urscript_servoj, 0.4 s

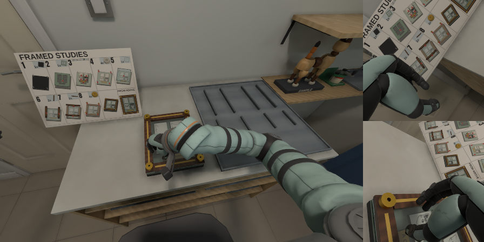R joints 53 30 -50 133 73 -114 85, 361 11 91, 2 2 -100, 76 65 3, 33, tips 12 17 104, 20 62 105, 5 62 105. L joints 21 122 -30 112 129 -34 3, 432 446 177, 1 -1 -100, -97 25 -1, 11, tips 13 -23 104, 13 -56 105, 6 -36 62. Torso joints 241. Base. Head -12 43. Camera 134 -6 513, 63 -15 -76, -20 -98 3
servoj([0.9255, 0.5274, -0.8699, 2.3247, 1.2706, -1.9910, 1.4756]) # right
rq_move(151) # right
set_thumb([0.012, 0.017, 0.104]) # right
set_index([0.020, 0.062, 0.105]) # right
set_middle([0.005, 0.062, 0.105]) # right
servoj([0.3691, 2.1295, -0.5163, 1.9620, 2.2447, -0.5990, 0.0473]) # left
rq_move(222) # left
set_thumb([0.013, -0.023, 0.104]) # left
set_index([0.013, -0.056, 0.105]) # left
set_middle([0.006, -0.036, 0.062]) # left
set_torso([0.241])
set_base([0.000, 0.000, 0.0000])
set_head([-0.2007, 0.7418])

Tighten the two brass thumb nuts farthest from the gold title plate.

servoj([0.9488, 0.4992, -0.8945, 2.3252, 1.2765, -2.0317, 1.5233]) # right
rq_move(150) # right
set_thumb([0.012, 0.016, 0.104]) # right
set_middle([0.005, 0.063, 0.105]) # right
servoj([0.4157, 2.1462, -0.5950, 1.9584, 2.3105, -0.5703, -0.0437]) # left
rq_move(223) # left
set_base([0.029, -0.046, -0.0003])
